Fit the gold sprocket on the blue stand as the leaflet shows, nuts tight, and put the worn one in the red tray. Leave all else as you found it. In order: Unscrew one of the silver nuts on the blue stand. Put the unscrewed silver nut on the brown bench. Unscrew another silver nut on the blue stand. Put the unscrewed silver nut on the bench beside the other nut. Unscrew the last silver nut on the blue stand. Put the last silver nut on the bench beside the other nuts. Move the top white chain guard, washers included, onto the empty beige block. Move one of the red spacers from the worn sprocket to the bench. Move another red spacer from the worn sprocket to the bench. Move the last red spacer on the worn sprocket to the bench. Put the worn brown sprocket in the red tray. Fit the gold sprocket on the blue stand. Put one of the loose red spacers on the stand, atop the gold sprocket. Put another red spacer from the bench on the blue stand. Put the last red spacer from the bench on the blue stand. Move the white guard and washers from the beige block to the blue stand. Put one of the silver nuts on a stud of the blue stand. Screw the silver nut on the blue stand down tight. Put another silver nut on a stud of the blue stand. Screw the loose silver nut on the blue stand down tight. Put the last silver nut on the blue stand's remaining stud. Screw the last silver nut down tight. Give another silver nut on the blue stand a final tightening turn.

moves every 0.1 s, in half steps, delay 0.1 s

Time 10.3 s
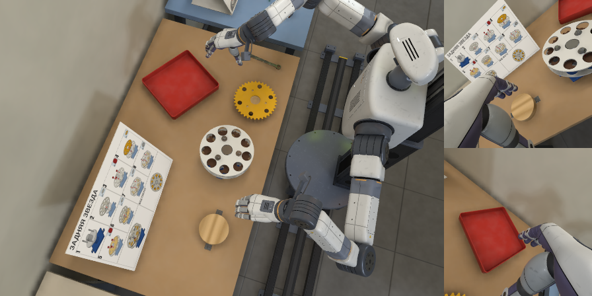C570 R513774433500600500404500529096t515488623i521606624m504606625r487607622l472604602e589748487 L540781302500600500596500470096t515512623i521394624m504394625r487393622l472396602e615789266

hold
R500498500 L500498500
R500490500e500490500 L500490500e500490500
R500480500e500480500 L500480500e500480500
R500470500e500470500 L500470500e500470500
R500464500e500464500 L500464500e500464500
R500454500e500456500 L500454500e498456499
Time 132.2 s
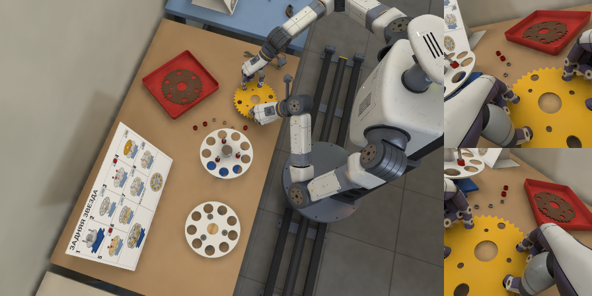C570 R544825435508594466402500479025t515518624i515573625m507543569r490541561l479540555e628776510 L550825407493594534598500521025t515481624i515426625m506457569r490459561l479460556e589821324

R500480500m500500497r500501497l500500498 L501482498m500500497r500499497l500499498
hold
Rm500500497r500501498l500501498 Lm500500497r500499498l500499498
hold
Rm500501498r499501498l500501499 Lm500499498r499499498l500499498
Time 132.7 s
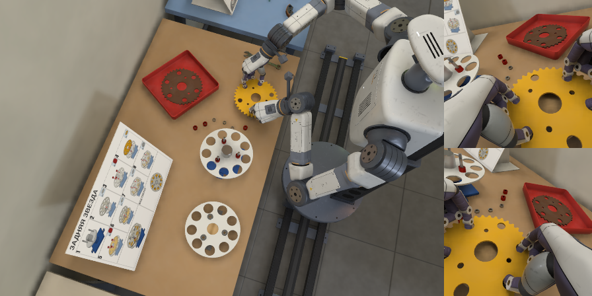C570 R544822435508594466402500479025t515518624i515573625m507543564r490541557l479541552e628775510 L550822407493594533598500521025t515481624i515427625m506456564r490458557l478459552e588820325

R501498503 L500496500
R499490502e501484503 L500488500e497486501
R500476500e499470502 L500476500e496472500
R500460500e500460500 L501462498e497460501
R502450501e502456501 L501452498e498458503
R502446501e502454501 L500446500e496456507
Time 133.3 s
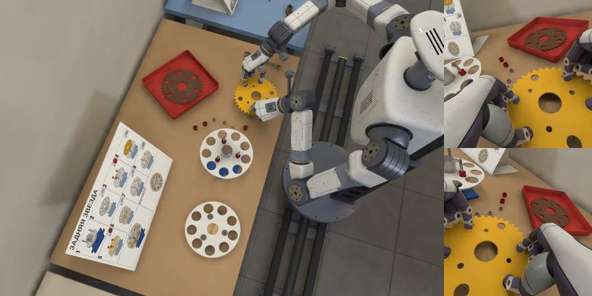C570 R544817435508594466402500479025t515518624i515573625m507544563r490542556l478541551e628770511 L550817407493594533598500521026t515481624i515427625m506456563r490458556l478458551e587816325

R500452500e500456500 L500452500e497458505
R500456500e500458500 L500456500e499458502
R500458500e500458500 L501458498e502458501
R500456500e500456500 L501456498e500458500
R500456500e500456500 L501456498e499458502
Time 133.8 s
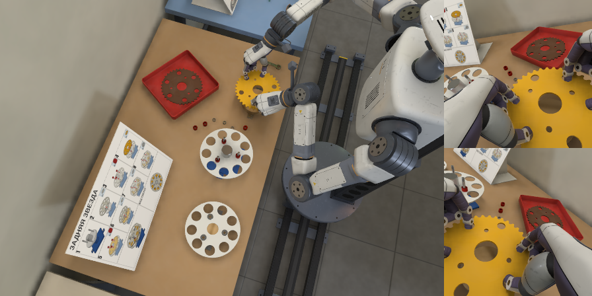C570 R544805435508594466402500479025t515518624i515573625m507544563r490542556l478541551e628759511 L550805407493594533598500521026t515481624i515427625m506456563r490458556l478458551e587805326

R499460502e500458500 L500460500e500458500
R500462500e502460501 L500462500e500458500
R500460500e502460501 L500460500e500458500
R500456500e502458501 L501458498e500458500
R500458500e502458501 L501458498e502458501
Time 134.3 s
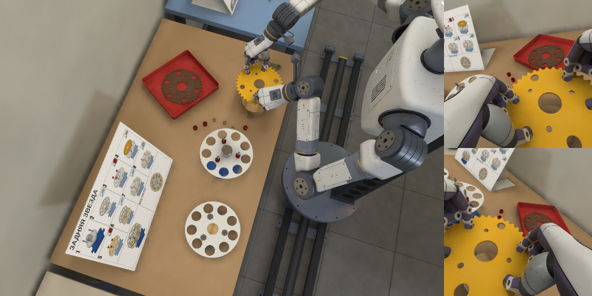C570 R544794435508594466402500479025t515518624i515573625m507544563r490542556l478541551e627748511 L550794407493594533598500521026t515481624i515427625m506456563r490458556l478458551e587794326

R500464500e503460499 L500464500e504458498
R502476501e503468499 L500476500e503464495
Le503482495
hold
hold
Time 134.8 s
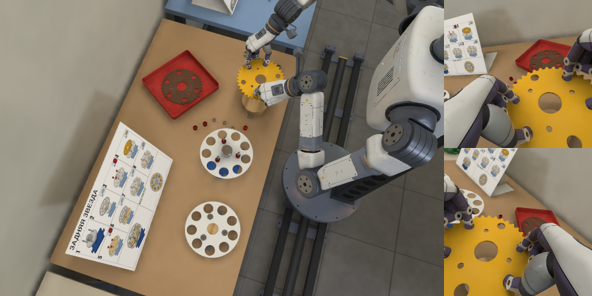C570 R544787435507594466402500479025t515518624i515573625m507544563r490542556l478541551e628739511 L550787407493594533598500521026t515481624i515427625m506456563r490458556l478458551e587785325

hold
hold
R500498500
B500504500
B500515500
L499498497500498500500 B501528500
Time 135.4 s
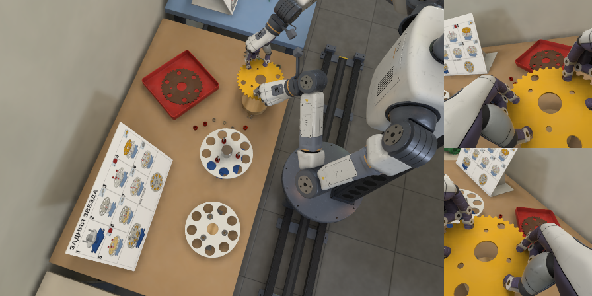C570 R544787435507594466402500479025t515518624i515573625m507544563r490542556l478541551e627740510 L550787407493594533598500521026t515481624i515427625m506456563r490458556l478458551e587785325

B501541500
B500551501
B500559501
B501563501
B501563500
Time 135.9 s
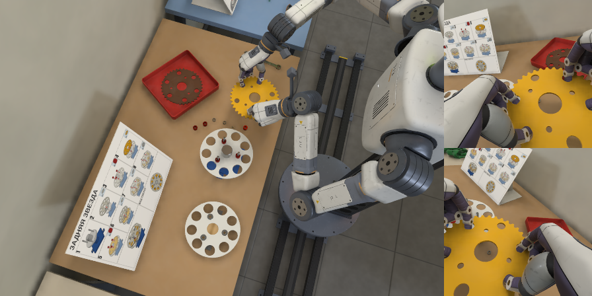C570 R537787413508594466402500479025t515518624i515573625m507544563r490542556l478541551e620740489 L543787385493594533598500522026t515481624i515427625m506456563r490458556l478458551e580785304

B501560500
B501555500
B500548501
B500537501
B501525500
